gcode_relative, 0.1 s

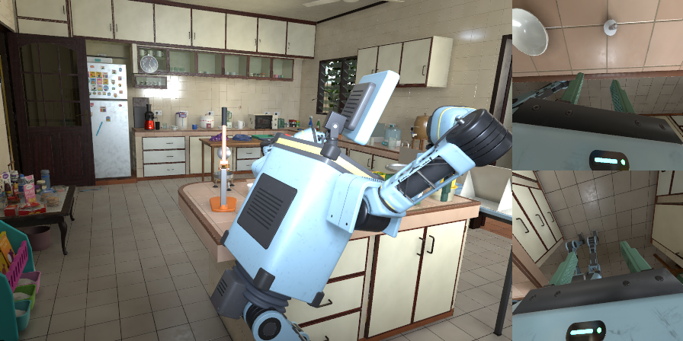R 339 -236 322, 0 1 -100, 0 -100 -1, 79. L 448 442 219, -1 0 -100, 96 -28 -1, 50. Base. Camera -595 -939 603, 41 89 -21, 91 -41 3

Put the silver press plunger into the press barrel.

T2 G91 G1 X9.1 Y17.9 Z-8.7 A0.0 B0.0 C3.5 S47.7
